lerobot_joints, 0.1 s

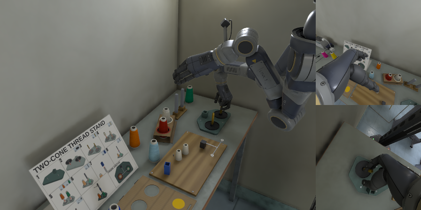R joints 3 34 27 47 -18 -91 167, 485 -343 69, 39 -6 -92, -91 16 -39, 28, tips 14 20 125, 23 56 122, 4 72 125, -10 41 63, -21 40 58. L joints -70 34 55 134 -36 -92 39, 455 117 452, 44 -41 -80, -73 -69 -4, 96, tips 15 12 123, 21 -106 124, 4 -106 125, -13 -107 122, -28 -104 102. Torso joints 782. Base. Camera 78 919 865, 47 -71 -53, -84 -54 -2
{"right_j1.pos": 3.1, "right_j2.pos": 33.7, "right_j3.pos": 27.3, "right_j4.pos": 47.0, "right_j5.pos": -17.9, "right_j6.pos": -91.2, "right_j7.pos": 166.8, "right_grip.pos": 29, "right_thumb_x.pos": 14.4, "right_thumb_y.pos": 20.4, "right_thumb_z.pos": 124.6, "right_index_x.pos": 22.9, "right_index_y.pos": 55.7, "right_index_z.pos": 122.2, "right_middle_x.pos": 4.3, "right_middle_y.pos": 71.7, "right_middle_z.pos": 124.6, "right_ring_x.pos": -10.0, "right_ring_y.pos": 40.6, "right_ring_z.pos": 62.9, "right_little_x.pos": -21.4, "right_little_y.pos": 39.5, "right_little_z.pos": 58.4, "left_j1.pos": -70.1, "left_j2.pos": 33.9, "left_j3.pos": 54.7, "left_j4.pos": 133.5, "left_j5.pos": -36.3, "left_j6.pos": -92.4, "left_j7.pos": 39.2, "left_grip.pos": 100, "left_thumb_x.pos": 15.0, "left_thumb_y.pos": 12.0, "left_thumb_z.pos": 123.1, "left_index_x.pos": 21.1, "left_index_y.pos": -105.7, "left_index_z.pos": 124.2, "left_middle_x.pos": 4.0, "left_middle_y.pos": -106.2, "left_middle_z.pos": 125.3, "left_ring_x.pos": -12.6, "left_ring_y.pos": -106.9, "left_ring_z.pos": 121.5, "left_little_x.pos": -28.2, "left_little_y.pos": -104.4, "left_little_z.pos": 102.2, "t1.pos": 781.7, "forward.pos": 0.0, "left.pos": 0.0, "turn_left.pos": 0.0}

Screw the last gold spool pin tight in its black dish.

{"right_j1.pos": 2.5, "right_j2.pos": 32.4, "right_j3.pos": 27.4, "right_j4.pos": 48.1, "right_j5.pos": -17.8, "right_j6.pos": -92.5, "right_j7.pos": 167.1, "right_grip.pos": 50, "right_thumb_x.pos": 15.0, "right_thumb_y.pos": 19.7, "right_thumb_z.pos": 124.6, "right_index_x.pos": 22.8, "right_index_y.pos": 88.7, "right_index_z.pos": 124.2, "right_middle_x.pos": 6.5, "right_middle_y.pos": 77.2, "right_middle_z.pos": 125.0, "right_ring_x.pos": -9.9, "right_ring_y.pos": 40.8, "right_ring_z.pos": 64.1, "right_little_x.pos": -21.3, "right_little_y.pos": 38.9, "right_little_z.pos": 59.3, "left_j1.pos": -70.1, "left_j2.pos": 34.0, "left_j3.pos": 54.7, "left_j4.pos": 133.5, "left_j5.pos": -36.3, "left_j6.pos": -92.4, "left_j7.pos": 39.2, "left_grip.pos": 100, "left_thumb_x.pos": 15.0, "left_thumb_y.pos": 11.9, "left_thumb_z.pos": 123.1, "left_index_x.pos": 21.1, "left_index_y.pos": -105.6, "left_index_z.pos": 124.2, "left_middle_x.pos": 4.0, "left_middle_y.pos": -106.2, "left_middle_z.pos": 125.3, "left_ring_x.pos": -12.6, "left_ring_y.pos": -106.9, "left_ring_z.pos": 121.5, "left_little_x.pos": -28.2, "left_little_y.pos": -104.3, "left_little_z.pos": 102.2, "t1.pos": 781.6, "forward.pos": -0.2, "left.pos": 0.1, "turn_left.pos": -0.1}
